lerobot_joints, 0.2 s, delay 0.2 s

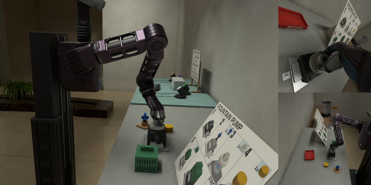R joints 112 4 -136 123 78 -78 170, 398 -66 116, 0 0 -100, 57 -82 0, 29, tips 14 20 104, 20 62 105, 5 61 105, -8 34 52, -17 33 47. Torso joints 683. Base. Camera 328 -1035 473, -2 97 -23, 100 2 3
{"j1.pos": 111.8, "j2.pos": 4.3, "j3.pos": -135.9, "j4.pos": 122.6, "j5.pos": 77.9, "j6.pos": -78.0, "j7.pos": 170.2, "grip.pos": 36, "thumb_x.pos": 13.8, "thumb_y.pos": 19.7, "thumb_z.pos": 104.4, "index_x.pos": 19.8, "index_y.pos": 61.9, "index_z.pos": 105.5, "middle_x.pos": 4.5, "middle_y.pos": 61.4, "middle_z.pos": 104.9, "ring_x.pos": -8.0, "ring_y.pos": 33.6, "ring_z.pos": 52.3, "little_x.pos": -17.2, "little_y.pos": 32.8, "little_z.pos": 47.2, "t1.pos": 683.4, "forward.pos": 0.0, "left.pos": 0.0, "turn_left.pos": 0.0}

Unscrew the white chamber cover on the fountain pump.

{"j1.pos": 113.7, "j2.pos": 14.7, "j3.pos": -143.1, "j4.pos": 136.4, "j5.pos": 39.5, "j6.pos": -69.1, "j7.pos": 144.7, "grip.pos": 16, "thumb_x.pos": 12.7, "thumb_y.pos": 42.7, "thumb_z.pos": 97.3, "index_x.pos": 18.2, "index_y.pos": 46.6, "index_z.pos": 101.4, "middle_x.pos": 5.3, "middle_y.pos": 50.2, "middle_z.pos": 101.6, "ring_x.pos": -8.0, "ring_y.pos": 33.6, "ring_z.pos": 49.7, "little_x.pos": -17.2, "little_y.pos": 32.8, "little_z.pos": 44.6, "t1.pos": 684.0, "forward.pos": 0.1, "left.pos": 0.0, "turn_left.pos": 0.0}
